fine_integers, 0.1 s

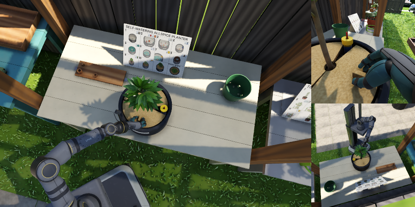R 352 -450 208, 43 -47 -77, -75 -66 -2, 28, tips 13 20 105, 18 58 105, 3 62 105. Base. Camera 79 -406 1395, 25 -13 -96, -48 -88 0
35164,-45016,20787,24877,-11273,9062,2756,1259,1996,10486,1819,5808,10539,345,6218,10529,0,0,0

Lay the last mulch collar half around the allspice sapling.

34306,-44125,22793,24878,-11277,9075,2794,1275,1935,10485,1816,5816,10537,344,6177,10584,-19,7,-1
